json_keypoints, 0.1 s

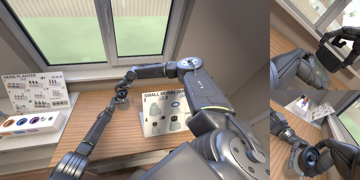R 601 -196 958, -2 -2 -100, 73 69 -3, 67, tips 13 0 105, 20 79 105, 6 79 105, -8 34 51, -17 33 47. L 601 -193 894, 1 -100 -7, -100 -1 -1, 81, tips 13 10 103, 18 -83 105, 3 -85 106, -10 -87 103, -23 -88 86. Base. Head -29 43. Camera 125 -43 1434, 64 -36 -68, -49 -87 0
{"right": {"points": [602.6, -192.8, 1077.9, 569.2, -225.3, 959.1, 632.2, -166.0, 956.7], "thumb": [12.8, -0.3, 104.7], "index": [20.2, 79.0, 105.5], "middle": [5.7, 78.6, 105.2], "ring": [-8.0, 33.6, 51.4], "little": [-17.1, 32.7, 47.0]}, "left": {"points": [600.5, -73.1, 902.0, 551.2, -193.2, 893.6, 651.8, -192.5, 894.3], "thumb": [12.7, 10.0, 103.0], "index": [17.8, -82.7, 105.3], "middle": [3.2, -84.7, 106.0], "ring": [-10.3, -86.6, 102.8], "little": [-23.0, -87.7, 85.8]}, "base": [0.0, 0.0, 0.000], "head": [-0.513, 0.742]}

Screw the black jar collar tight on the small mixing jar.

{"right": {"points": [601.8, -193.4, 1077.1, 564.7, -202.3, 957.7, 634.6, -185.0, 956.4], "thumb": [13.1, 14.1, 105.5], "index": [19.2, 72.4, 106.2], "middle": [5.5, 71.6, 105.2], "ring": [-8.0, 33.7, 50.5], "little": [-17.2, 32.7, 45.6]}, "left": {"points": [601.2, -73.3, 901.1, 559.3, -193.4, 893.2, 645.2, -192.6, 893.2], "thumb": [10.4, -24.6, 103.9], "index": [17.1, -57.5, 106.3], "middle": [2.8, -68.7, 105.9], "ring": [-10.1, -78.4, 104.1], "little": [-23.6, -86.3, 87.0]}, "head": [-0.510, 0.741]}
